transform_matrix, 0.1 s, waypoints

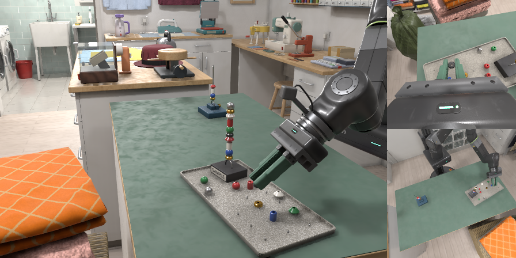R 745 242 90, 70 -21 -68, -28 -96 0, 16. Base. Camera 1128 736 407, -42 -84 -34, -89 45 0
matrix: 0.655 -0.284 0.700 0.745 -0.195 -0.959 -0.207 0.242 0.730 -0.001 -0.684 0.090; gripper: 0.016
base: 0.000 0.000 0.000

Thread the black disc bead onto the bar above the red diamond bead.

matrix: 0.647 -0.330 0.688 0.704 -0.225 -0.944 -0.241 0.178 0.729 0.001 -0.685 0.111; gripper: 0.000
